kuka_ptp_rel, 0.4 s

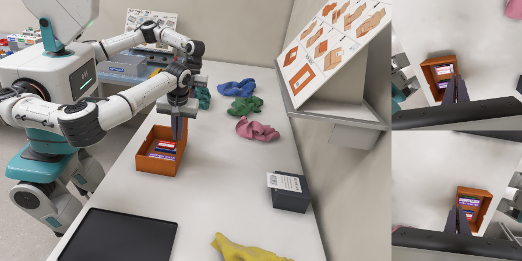R joints 103 33 -89 88 -72 86 -28, 498 -94 174, 1 24 -97, -99 10 1, 5. L joints 113 26 -106 78 -58 80 -49, 517 86 174, -4 -23 -97, 99 -12 -1, 6. Torso joints 314. Base. Camera 568 -882 695, -1 85 -53, 100 6 8

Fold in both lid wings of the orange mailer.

R: PTP_REL {A1 -0.47, A2 -6.00, A3 0.17, A4 -6.05, A5 -0.45, A6 -0.13, A7 -1.32}
R: GRIP(0.0)
L: PTP_REL {A1 0.65, A2 2.95, A3 -1.87, A4 -1.28, A5 0.85, A6 0.54, A7 -3.40}
L: GRIP(0.0)
